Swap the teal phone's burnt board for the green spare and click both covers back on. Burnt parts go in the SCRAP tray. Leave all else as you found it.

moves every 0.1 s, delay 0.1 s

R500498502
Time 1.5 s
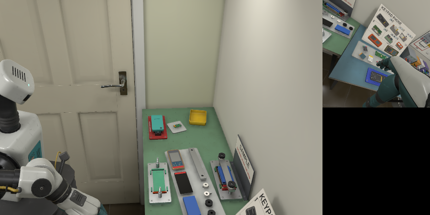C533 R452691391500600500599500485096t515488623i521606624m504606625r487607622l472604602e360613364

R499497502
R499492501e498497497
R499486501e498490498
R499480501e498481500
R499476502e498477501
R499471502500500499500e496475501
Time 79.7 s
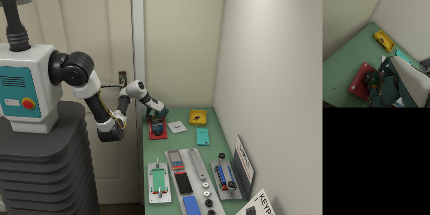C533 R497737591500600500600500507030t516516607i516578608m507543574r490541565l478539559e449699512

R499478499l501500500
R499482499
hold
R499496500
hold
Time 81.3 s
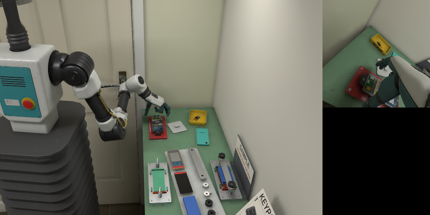C533 R497731591500600500600500507096t515488623i524605624m506605625r490540566l479539559e451698513

R499495493500497499500t500505501i500493501m500494500
R500492486500493499500t500516501i500485501m500488500
R501492478500490499500i500486501m500488500
R502495475500489499500t500512500i500489500m500488500
R501498474500489499500i500496500m500489500
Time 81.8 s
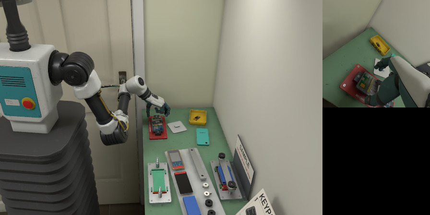C533 R498729585501600500598499517072t515504624i523590626m506593625r490540566l479539559e455698503

R500499477500490500500t500505500i500496500m500495500
R499498486500493500500t500502500i500501500m500499500
R499498494t500507500i500498500m500499500r500500499l500500499
Rt500502500i500497500m500497500r499500500l500499500
Rt500504500i500498500m500498500r500500499
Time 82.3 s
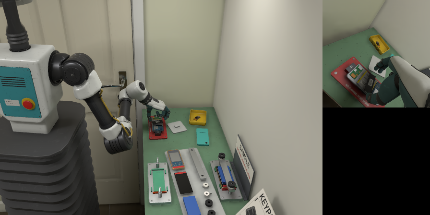C533 R498729578501600500596499527060t515510624i523586626m506586625r490540566l479539559e459697493

Rt500499500i500498500m500499500r500500501l500500501
hold
R500500500
R500505500
R499510500r500500499
R499512500500499500500
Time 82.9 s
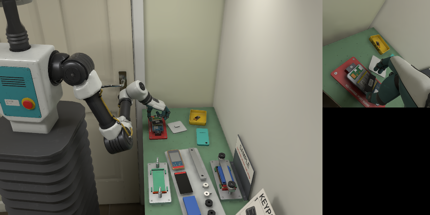C533 R498730578501600500596499527060t515510624i523584626m506585625r490540567l479539560e459697493

R499510500
R499506500
hold
hold
hold
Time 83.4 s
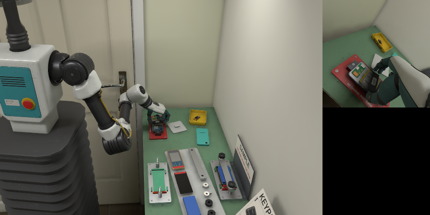C533 R498734578501600500596499528060t515510624i523584626m506585625r490540566l479539560e458697492

Rt500505500i500496500m500495500
hold
Rt500505500i500496500m500495500
Rt500504500i500495500m500495500
Rt500504500i500495500m500495500
Rt500499500i500495500m501500500
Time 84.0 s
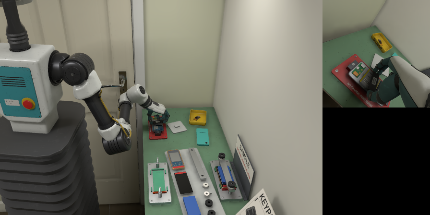C533 R498734578501600500596499528050t515514624i523579626m506579626r490540566l479539560e458697492

Rt500503500i500499500m500499500
Rt500508499i500498499m500497499r500500498l500500498
Rt501514498i500496499m500494498r500500497
Rt501514498i500494499m500493498l501500497
Rt501514498i499493499m500492498r500500497
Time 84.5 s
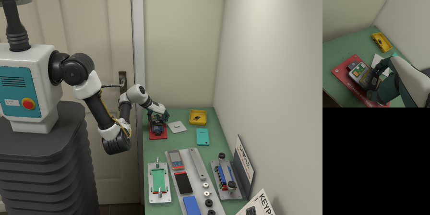C533 R498734578501600500596499528048t515515624i524578625m506578625r490540564l478539558e458697492

Rr500500497l501501497
hold
Rr500500497l500500498
Rl500500498
Rr500501497l500500498
R499496502500501500500
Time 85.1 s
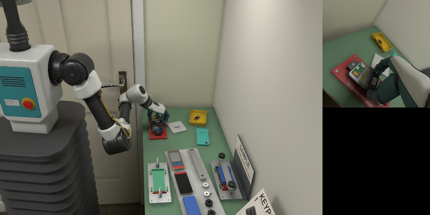C533 R498734578501600500596499528047t516515624i523578625m507578625r490540559l479540554e458697492

R499492504500502500500l500501498
R498491512500506500500
R497494523500512500500r499501499
R496499531500516500500
R496501532500517500500
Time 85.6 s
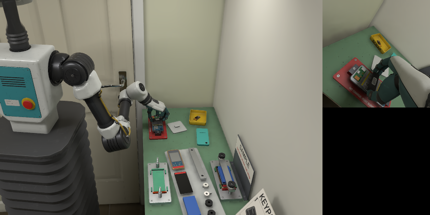C533 R498732584501600500598499517047t516515624i523578625m507578625r490541557l478541552e453699505

R497500523500512499500r500501499l500501499
R498499512500507499500
hold
hold
hold
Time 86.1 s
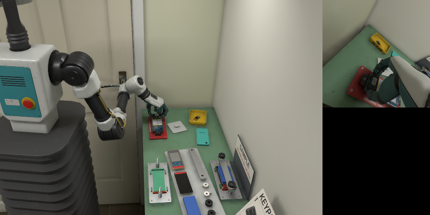C533 R497733591502600500600498503047t516515624i523578625m507578625r490542556l478542551e449699514

hold
hold
R499501500
R499504500501499500500
R499506499
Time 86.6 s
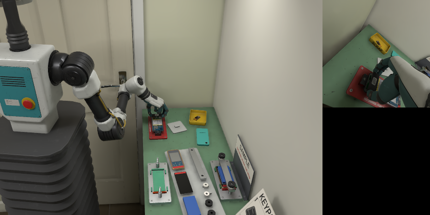C533 R497733591502600500600498503047t516515624i523578625m507578625r490542556l478542551e449699514

R499505499
hold
R498500500
hold
R499499500
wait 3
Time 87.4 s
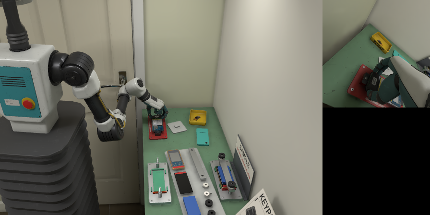C533 R497735591502600501600498504047t516515624i523578625m506578625r490542556l478542551e449699513

hold
Rt499513498m500493499r500501500
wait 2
Rt500507500i500497500m500497500
Rt501500500i500501500m500500499r500499500
Rt501498500i500503500m500502500
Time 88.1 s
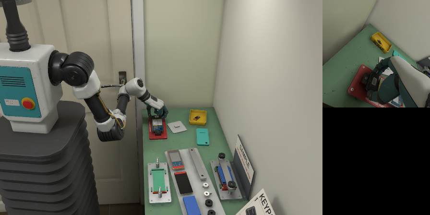C533 R497735591502600501600498504048t515514624i523578625m507578625r490543556l478542551e449699513

Rt501496500i500504500m500504500
hold
hold
Ri500501500r500498503l500499501
Ri500501500r500499506l501498505
Rr500499505l500498504
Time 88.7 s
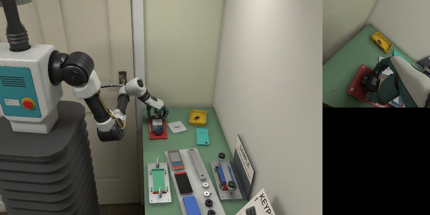C533 R497735591502600501600498504056t515511624i523582625m507582625r490541558l478541551e449699513

Rl501498506
Rr500500502
Rr500500502l501500504
Rr500500502l500500502
R498497500r500500502
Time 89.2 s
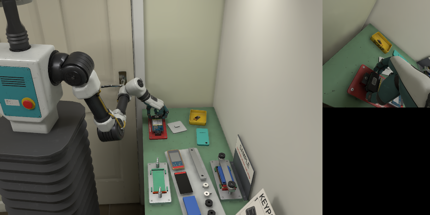C533 R497735591502600501600498504057t515510624i523582625m507582625r490541563l479539559e449699513

R498492500499499501500r500500502
R498488500499498502500t500506500i500494500m500494500r500500502
R499489499499498502500t500512500i500488500m500488500
Rt500512500i500488500m500488500
Rt500504500i500498500m500498500
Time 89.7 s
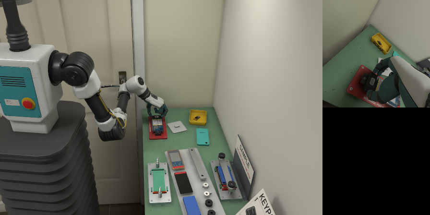C533 R497732591499600500600501506037t515520625i523572625m507572625r490540566l478539559e450698513

R499499500t501518496i499492498m499492497r500500498l501500499
Rt499503500i500498500m500498500r500500501l501500500
Rt501513497i500492499m500492498r500500499l500500499
Rt499495501i501503501m500502501r500500501l500500501
R499499500t500495501i500502501m500502501
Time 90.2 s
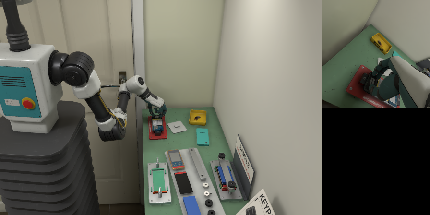C533 R497732591499600500600501506019t516531623i523566625m506566624r490540565l479539559e450698513

R499504500t499493502i500503501
R499509500
R498513499
R498518499
R498518499t501499500i501501500
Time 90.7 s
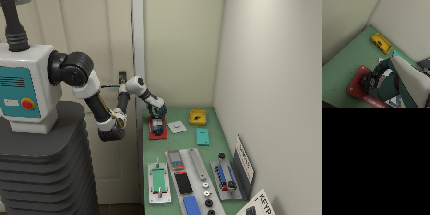C533 R497733591500600501600500506028t514525624i523569625m506569625r490540566l479539560e450698513

R498518499498501501500
Rm500501501
Rt501499501
Rt501502500i501500500m500500501
Rt502508499i500497500m500497500r500500498l500501498
Rt502514497i499494499m500494498r500500497l501500497
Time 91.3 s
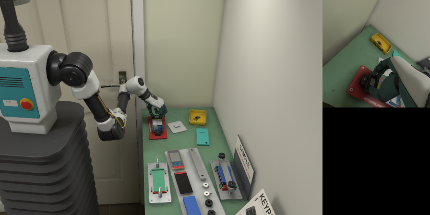C533 R497733591500600501600500505029t514524624i524568625m506568625r490540566l479539560e450698514

R498514499t502516497l501500497
R498506499t503515497r500500497l501500497
R498498498t502508498i500496499m500501500l500501499
R496490498499499501500t500488502i501507501m500511502r500500501l500500501
R496487498t499472504i501518502m500522503
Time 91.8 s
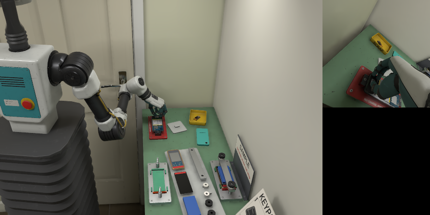C533 R498733591500600500600500505012t516537621i523565624m506564623r490540562l479540556e450699513

Rt499470503i501522501m500523502r500499503l500499503
Ri500515500r500500502
Rr500500502
R500498500l500500501
hold
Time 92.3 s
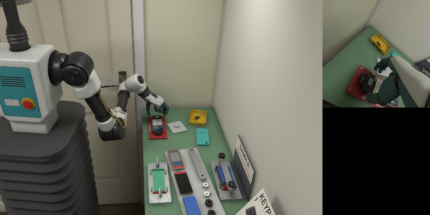C533 R497730591500600500600500506067t515506624i524588625m506588625r491540565l479539559e450698513

hold
R499498500
hold
R499498500
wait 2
R509498494
R521498488500501500500
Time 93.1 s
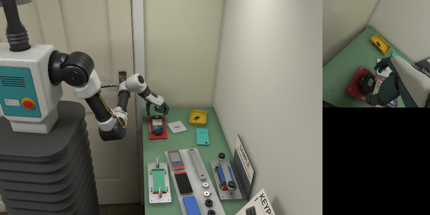C533 R497730591500600500600500506068t515505624i524588625m506588625r491540566l479539559e451698513

R536498479500502499500
R545499474500503500500
R551498470500503499500
R553498470500504500500
R552498470500504499500
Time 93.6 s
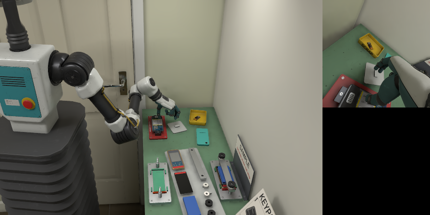C533 R516730580500600500600500502068t515505624i524588625m506588625r491540566l479539559e472690501

R552498470500504499500
R553498469500503499500
R553497470500503499500
R552497470500503499500
R548499472500504500500
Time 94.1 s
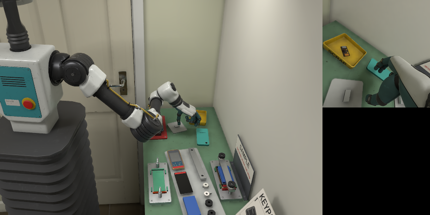C533 R542730566501600500600499496068t515505624i524588625m506588625r491540566l479539559e492672489

R537504478500503500500
R524508486
R510507494
hold
R499499500
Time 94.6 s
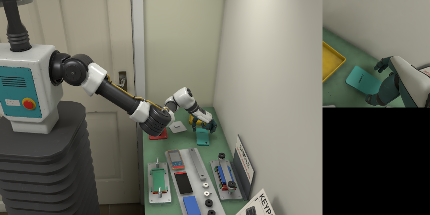C533 R555733558500600500600500493068t515505624i524588625m506588625r491540566l479539559e495667487

hold
hold
hold
R499506501
R499513501
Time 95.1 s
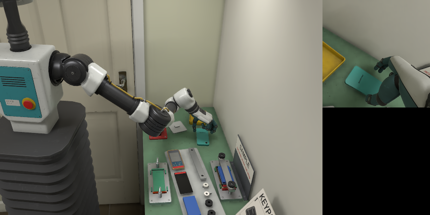C533 R556733558501600500600499493068t515505624i524588625m506588625r491540566l479539559e495668488

R498517501
R498516500500500499500
R499513500
R499509500
R499504500
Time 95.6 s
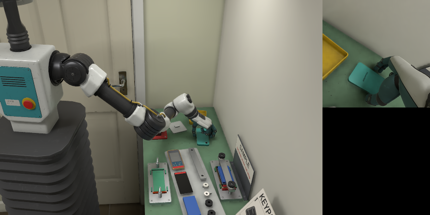C533 R555741558501600500600499493068t515505624i524588625m506588625r491540566l479539559e490675491

hold
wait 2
Rt500505500i500495500m500495500
hold
Rt500505500i500495500m500495500
Rt500505500i500495500m500495500
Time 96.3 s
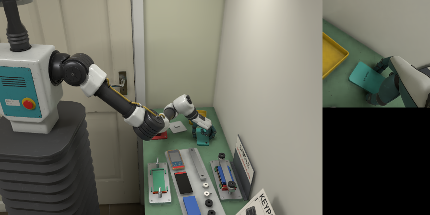C533 R555742558501600500600499493060t515508624i524584625m506584625r491540566l479539559e490675491

Rt500505500i500495500m500495500
Rt501500500i500495500m500495500
Rt500504500i500499500m500499500
Rt501510499i500497499m500497499r499501498l500501498
Rt501517499i499495500m500496499r500500497l501500497
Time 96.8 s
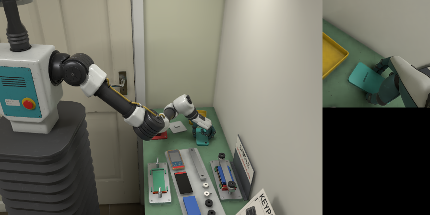C533 R555742558501600500600499493057t515509624i524581626m506581626r491540566l479539559e490675491

Rm500494499l501500497
Rt500516499i499492500m500492499r500500497l501501497
Ri500491499r500500497l501500497
Rl500500498
Rm500492498r500500497l500500498
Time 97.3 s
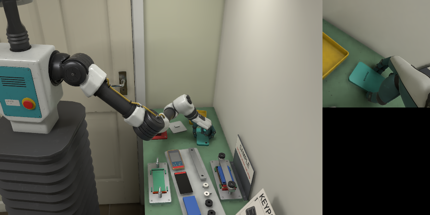C533 R555742558501600500600499493054t515511624i524581626m506581626r490540561l479540555e490675491

hold
R499498500
R499492500r500501498l500501498
R498485500
R496473502
R489467503t501516498r499501499l500501499
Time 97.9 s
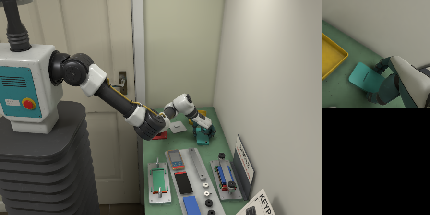C533 R555739558501600500600499493054t515511625i524580625m506581625r491541557l479541552e492672489

R473471510500499500500
R456483515500497500500
R445494520500496500500r500501499
R442498521499496500500
R442499522499497500500
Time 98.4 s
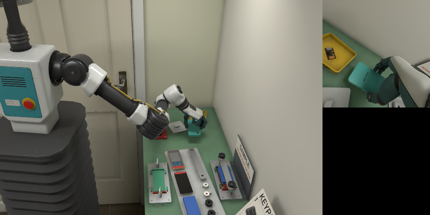C533 R539730564502600500600498497054t515511624i524580625m506581625r490542556l478541551e489675487

R442499522500497500500
R443500521500496500500
R443500520500496500500
R444500520500497500500
R448500519500497500500
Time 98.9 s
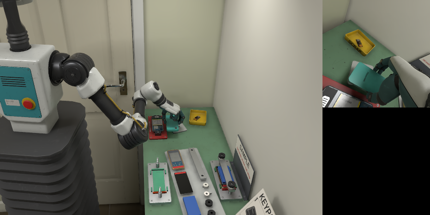C533 R512730574502600500600498502054t515511624i524580625m506581625r490542556l478541551e466694496

R461505515
R475509509500498501500
R489508504
hold
R499500500
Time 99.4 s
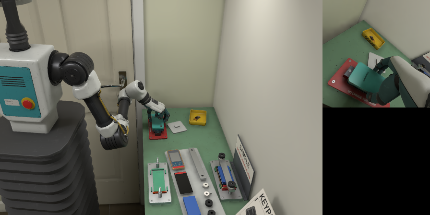C533 R498733579502600500600498505054t515511624i524580625m506581625r490542556l478541551e454699500

hold
hold
hold
hold
R499499500t502516499i499493499r500501500
hold
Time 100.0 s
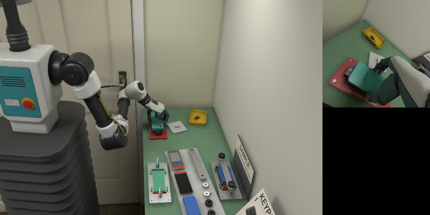C533 R498733579501600500600499505054t515511624i524580625m506581625r490542556l478541551e454699500

hold
R499502499
R499505498
hold
hold
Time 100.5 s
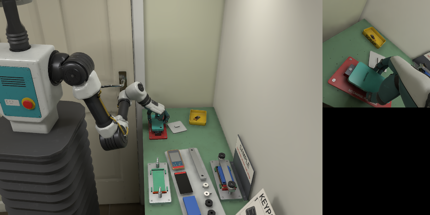C533 R498735579501600500600499505054t516511625i524580625m506580625r490543556l478541551e453699500

hold
R499500500500499499500
hold
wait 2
R499499500500499500500
hold
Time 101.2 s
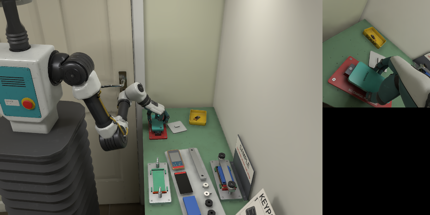C533 R498735579502600500600498506054t516511625i524581625m506580625r490543556l478541551e453699499

hold
R499500500500499500500t499516498m500493499
hold
hold
R499507500
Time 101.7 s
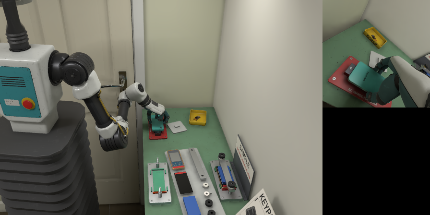C533 R498735579501600501600499508054t516511624i524581625m506581625r490543556l478541551e454699499

R498513500
R498513500
hold
hold
R499506500
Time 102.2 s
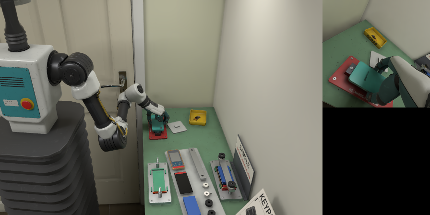C533 R498736579502600501600498508054t515511624i524581625m506581625r490543556l478541551e453699499

R499502500
R499499500
R499496500
hold
R499497500
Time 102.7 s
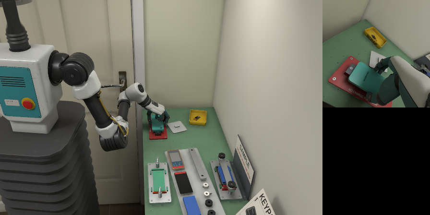C533 R498735579501600500600499508055t515511624i524581625m506581625r490543556l478541551e454699499

R498497500
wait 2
Rt500508500i500496500m500496499
Rt500499500i500499500m500499500
Rt500498500i500502500m500502500
Rt500496500i500504500m500504500
R499498500t500494500i500507500m500507500r500499502l500499501
Rt500496500r500500504l501497503
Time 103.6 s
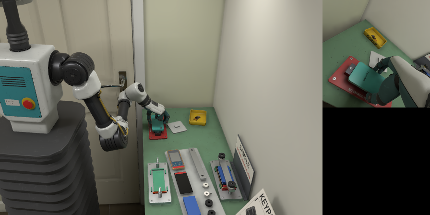C533 R498735579502600501600498508063t515507624i524585625m506585626r490543556l478541551e454699499

Ri500503500m500503500r500499504l500498505
Rr500497504l500499503
Rr500497504l500500502
Rr500499505l500501503
hold
